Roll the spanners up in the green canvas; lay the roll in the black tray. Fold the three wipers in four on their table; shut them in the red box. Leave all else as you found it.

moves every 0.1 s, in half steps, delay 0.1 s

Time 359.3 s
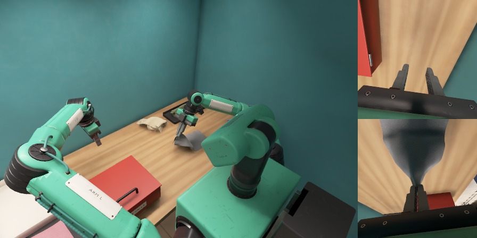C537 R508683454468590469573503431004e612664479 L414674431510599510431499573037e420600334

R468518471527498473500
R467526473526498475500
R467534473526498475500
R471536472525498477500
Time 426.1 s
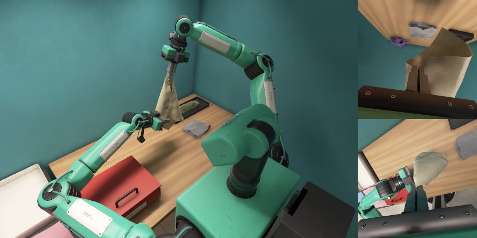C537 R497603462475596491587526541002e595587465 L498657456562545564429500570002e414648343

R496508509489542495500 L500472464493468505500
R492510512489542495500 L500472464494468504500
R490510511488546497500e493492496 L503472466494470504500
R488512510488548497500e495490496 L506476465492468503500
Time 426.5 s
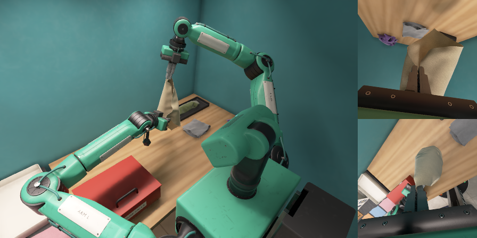C537 R495605465476597490596525508002e595587464 L498652449545550574414500552002e412633338

R489514508488550497500e491492496 L507474463490468502500
R488516507488550497500e487496498 L510472462490468502500
R485518508488552497500e486496497 L512472461490466502500
R484520510487552496500e486496497 L513472460490466502500
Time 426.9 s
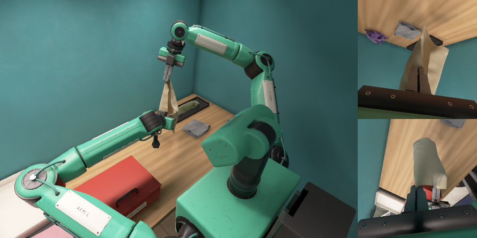C537 R492609467475596491593521470002e594585463 L499646441525556579404501529002e414623339

R488520507487550496500e486496497 L515472461490468502500
R488522505489550495500 L514470462491468505500
R487526503489548495500 L518466464490466502500
R487530503489546495500 L519464465489468499500
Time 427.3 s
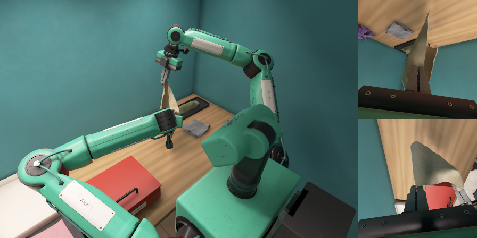C537 R489614469476597491576513436002e592584463 L502640433504562578400500505002e420610343

R487534503490544493500 L521462466487468498500
R488538501490544493500e484496497 L520458463487468498500e546432516
R487536498492542494500 L519458465487468498500e547434512
R490532497492542494500 L519462467488468497500e547442512
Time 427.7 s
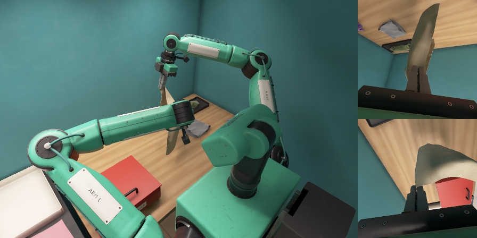C537 R487622470478597491551504414002e590584462 L506632426487569571402500481002e430596346

R492526498490544493500 L514470471488468497500
R494520499490544493500 L508480479487468498500e546450507
R496510498494528495500 L503490488492478498500e533464501
hold
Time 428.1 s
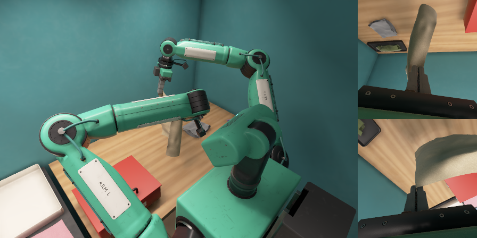C537 R485627470481598490525496403002e587583461 L508627422473574561408500461002e439585347

R500496496500502500500
L497498496500500500500
hold
L502498496
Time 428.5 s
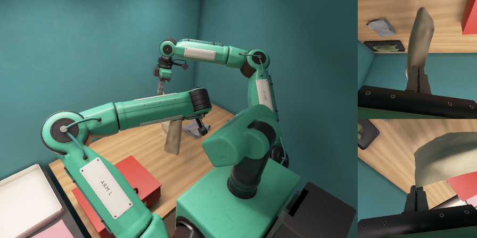C537 R485627470481598490524495403002e587583461 L507627422473574561408500460002e439585347

hold
hold
hold
hold
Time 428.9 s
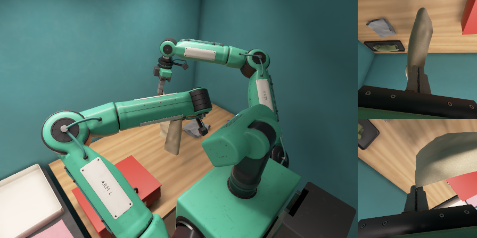C537 R485627470480598490524495403002e588583461 L508627422473574561408500460002e439585347

hold
hold
hold
hold
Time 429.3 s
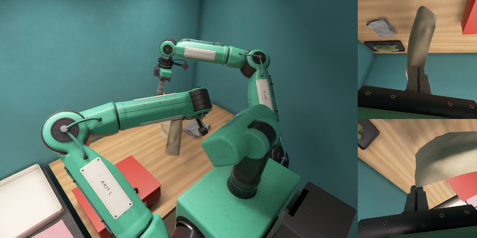C537 R485627470480598490524495403002e587583461 L508627422473574561408500460002e439585347

hold
hold
hold
hold
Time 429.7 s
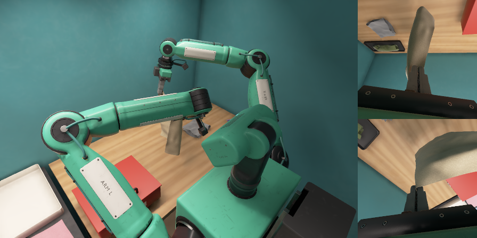C537 R485627470480598490524495403002e587583461 L508627422473574561408500460002e439585347

hold
hold
hold
hold
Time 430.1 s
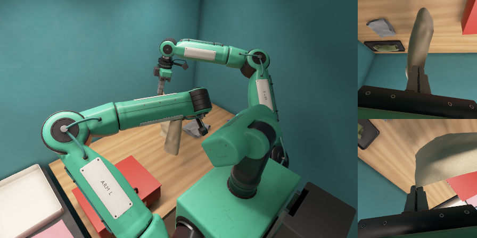C537 R485627470480598490524495403002e587583461 L508627422473574561408500460002e439585347

hold
hold
hold
hold
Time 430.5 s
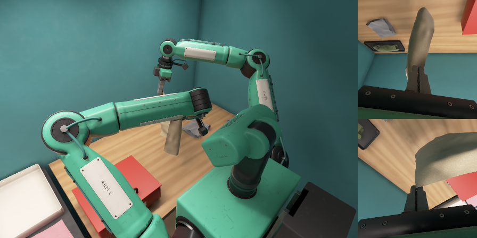C537 R485627470480598490524495403002e587583461 L508627422473574561408500460002e439585347

hold
hold
hold
hold
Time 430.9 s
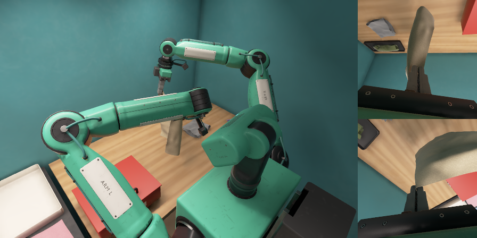C537 R485627470480598490524495403002e587583461 L508627422473574561408500460002e439585347

hold
hold
R499500497 L500502496487500494500
R499502497 L501508494474502489500
R498506499 L498512495469502487500
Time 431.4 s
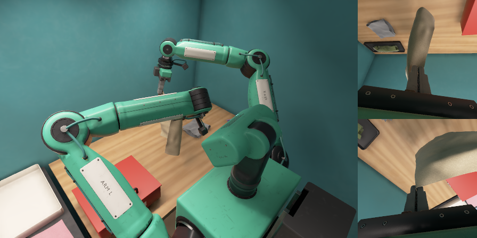C537 R485627470480598491524496403002e587583461 L508628422475579556408500460002e439587348

R497510501 L495514496469502487500
R496512500 L495516496467500486500
R496512500 L495518496469500487500
R495512502 L493520496469500487500
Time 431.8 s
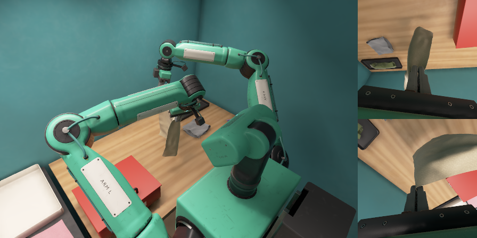C537 R485630471481598490524495403002e587584462 L507631422484592535408499461002e438592353

R495514502 L493520496469502487500
R495516502 L493518496469502487500
R496514503 L493516496469502487500
R497512501 L495514496469500487500
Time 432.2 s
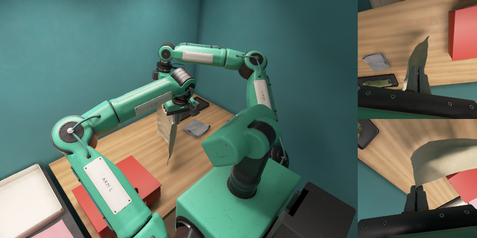C537 R483634472481598490524495403002e586586463 L506636421494599512407499463002e438598358

R497508501 L498512495469500487500e507512517
R498506499 L499506493469502487500e513496511
R499502497 L500502491473502487500
L501500494484500492500
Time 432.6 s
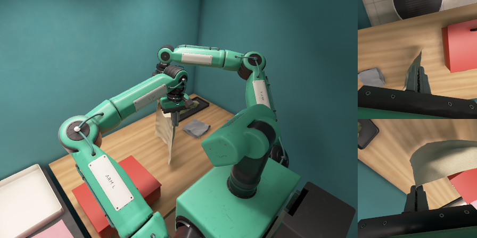C537 R483636473480598490524495403002e585586464 L505638421503599489407499464002e440599361

hold
L500498496
R500498496 L500498496500500500500
hold
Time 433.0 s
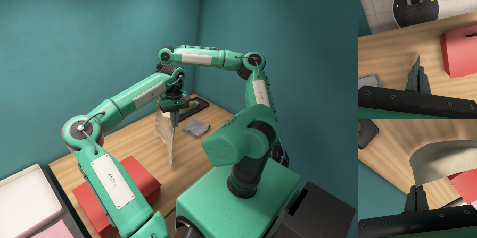C537 R483636473480598490524495403002e585586464 L505638421506598484407499464002e440600361

hold
hold
R500498496
hold
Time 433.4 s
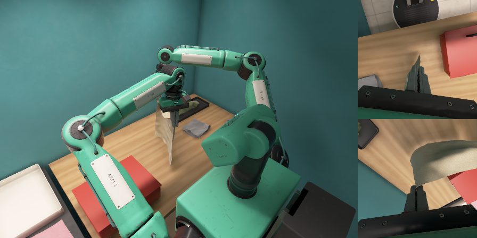C537 R483636473480598490524495403002e585586464 L505638421506598483407499464002e440600362

hold
hold
hold
hold
hold
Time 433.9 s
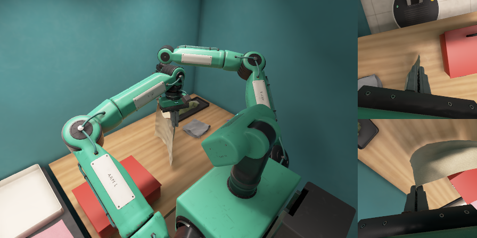C537 R483636473480598490524495403002e585586464 L505638421506598483407499464002e440600362

hold
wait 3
R504498497 L504498497
R518502504 L518500504504500502500
R537506516499500502500e531508509 L539504512505500503500
